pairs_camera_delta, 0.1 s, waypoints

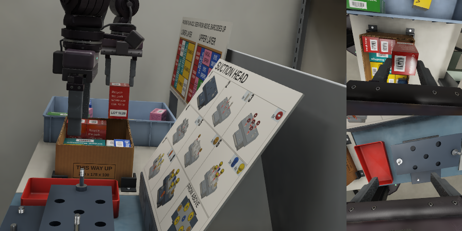R -162 6 780, -9 97 22, 8 22 -97, 110. L -148 -95 1261, -8 97 22, 99 5 16, 54. Base. Camera 409, 9 -97 -22

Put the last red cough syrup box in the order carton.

R: position x=+0 y=+0 z=+0 rotation rx=+0.0 ry=+0.0 rz=-0.1 | L: position x=+0 y=+0 z=+0 rotation rx=+0.1 ry=+0.8 rz=+0.3 grip=-7 | base forward=+0 left=+0 turn_left=+0.0
